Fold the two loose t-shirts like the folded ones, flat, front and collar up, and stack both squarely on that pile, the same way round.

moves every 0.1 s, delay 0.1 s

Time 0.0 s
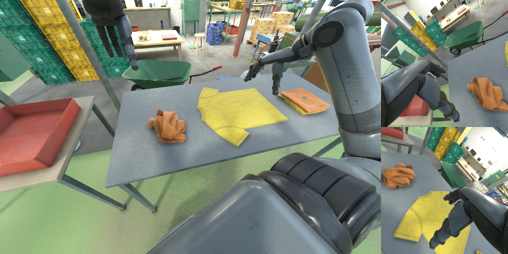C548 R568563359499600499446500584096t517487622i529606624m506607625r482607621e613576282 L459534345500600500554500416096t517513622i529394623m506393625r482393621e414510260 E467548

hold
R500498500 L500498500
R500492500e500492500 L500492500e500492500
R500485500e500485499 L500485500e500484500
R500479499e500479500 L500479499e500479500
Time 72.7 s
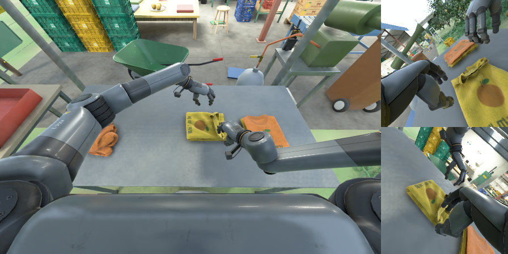C558 R540633317497599513474486596045t517516623i526577624m506578624r485578621e622540272 L521631370523597499403523504045t517484623i526423624m506422624r485423621e430573308 E500558

R483504501502516500500e476516539 L488502500
R483503501502516500500e477527530 L489502500
R483503501502516500500 L489502499500501499500
R482504501502516500500 L489503499
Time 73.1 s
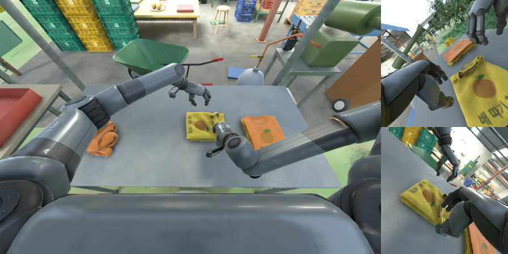C558 R533634318501599517498483599045t517516623i526577624m506578624r485578621e611546290 L516632370524597499403524504045t517484623i526423624m506422624r485423621e427574306 E500558

R481504502502516500500 L488504500
R481504502502515500500 L489506500
R482505503502515500500 L490506499500500499500
R483505504502514500500e469524513 L490506499
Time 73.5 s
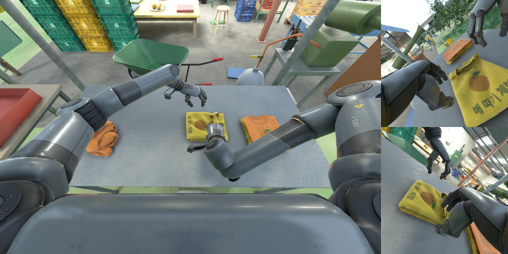C558 R525636319505598519522480596045t517516623i526577624m506578624r485578621e599558300 L511633370525597499403525504045t517484623i526423624m506422624r485423621e424575305 E500558

R482505506502514499500e469519513 L490507499
R482505508502514499500e467515512 L490508499
R482506509501514499500 L491508499499501499500
R482506511501513499500 L492507499
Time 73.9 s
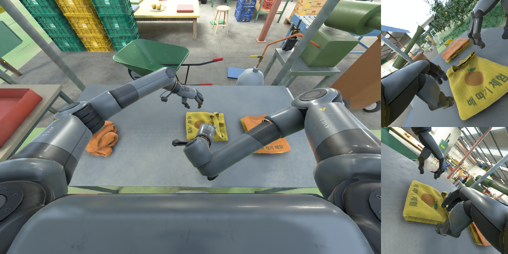C558 R517639322510597520542477588045t517516623i526577624m506578624r485578621e585567306 L507637370525597499403526504045t517484623i526423624m506422624r485423621e422577303 E500558

R483507512501512499500 L492508498
R483507512502512500500e472509505 L492508498
R483506512502511500500e469498508 L493507498
R483505512501511499500e468494508 L493507499
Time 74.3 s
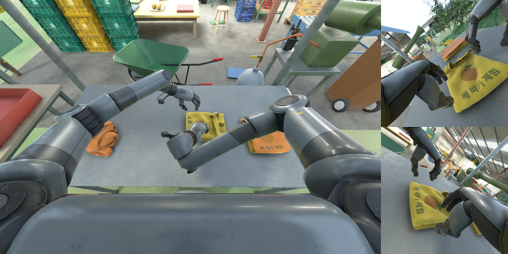C558 R510642327515597520558475578045t517516623i526577624m506578624r485578621e573574307 L503640369526596498404526505045t517484623i526423624m506422624r485423621e421579302 E500558

R484506511501511500500e470497505 L493507499500500499500
R485506511501510500500e473499503 L494507499
R486505511501509500500e477500501 L495506499
R489504509501507500500e481500500 L496504499
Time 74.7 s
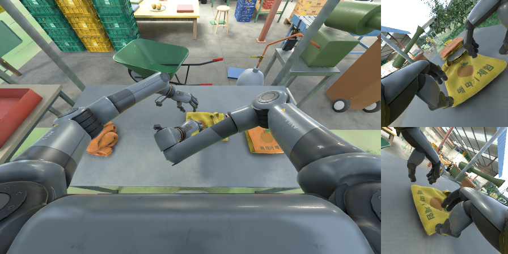C558 R502645333520596518571473565045t517516623i526577624m506578624r485578621e557573310 L500643368527596498404527505045t517484623i526423624m506422624r485423621e420580301 E500558

R494502504
L499501500
R501500500500500500500
hold
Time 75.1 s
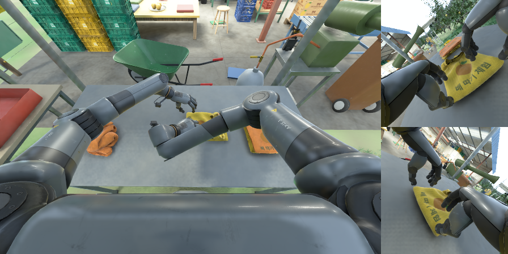C558 R500645334521596518574472562045t517516623i526577624m506578624r485578621e555573310 L499645368527596498404527505045t517484623i526423624m506422624r485423621e420581300 E500558

hold
R500504500 L500503499
R500508500 L501507498
R500511500 L501511498
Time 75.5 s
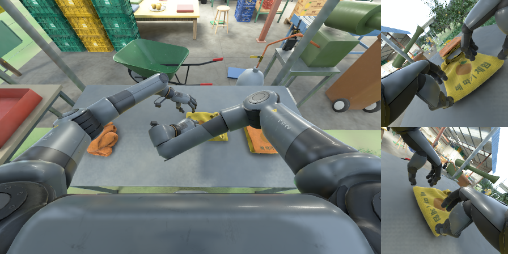C558 R500646334521596518574472561045t517516623i526577624m506578624r485578621e554573310 L499645368527596498404527505045t517484623i526423624m506422624r485423621e420581300 E500558

R500512500 L501512498
R500513500 L500513498
R500513499 L500513499
R500513500 L500513500
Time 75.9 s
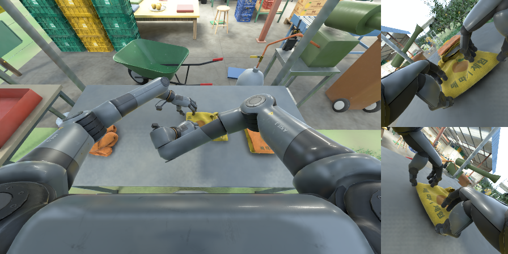C558 R500651335521596518574472562045t517516623i526577624m506578624r485578621e553576308 L499650367527596498404527505045t517484623i526423624m506422624r485423621e422583300 E500558

R500512500 L500512500
R500511499 L500511499
R500509499 L500509499
L500505500
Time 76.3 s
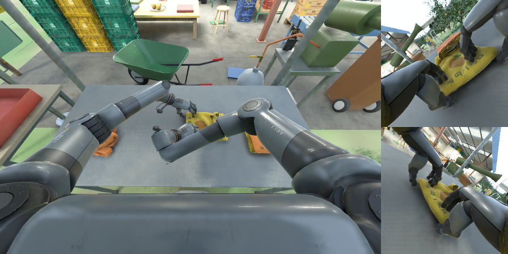C558 R500657334521596518574472562044t517517623i526577624m506578624r485578621e552579307 L499656367527596498404528505045t517484623i526423624m506422624r485423621e425585299 E500558

R501504501t500498501 L500505500
Re498498501
Rt500497501 Lt500502501
Rt500496501
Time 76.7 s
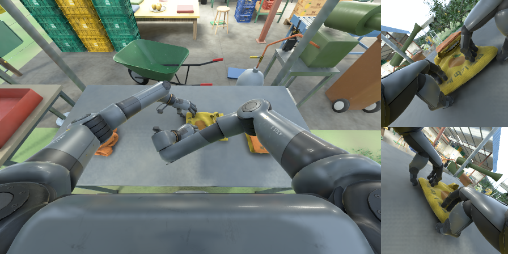C558 R500657335521596518574473562043t517518623i526577624m506578624r485578621e552578308 L499656368527596499404527505044t517483623i526423624m506422624r485423621e425586300 E500558

hold
Rt501495501
Lt500503500
Rt501494501
hold
Rt500497500i500499500m500499500r500499500 Lt500501500r500501500
R503504502t500504500i500495500m500495500r500495500 L501504500t500496500i500504500m500504500r500505500
R504504503 L503503500
